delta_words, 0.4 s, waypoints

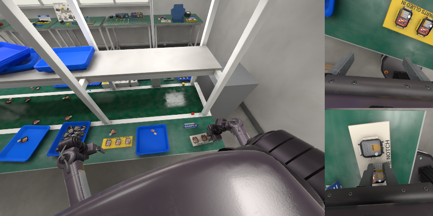R 354 797 300, 0 100 0, 20 -1 -98, 24. L -430 719 158, 0 100 0, 94 0 35, 110. Base. Camera 826, 0 81 59, 100 0 0

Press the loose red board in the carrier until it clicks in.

R left 2 up 3 away 1 tipaway 0 L right 0 tipaway 0 B501500500
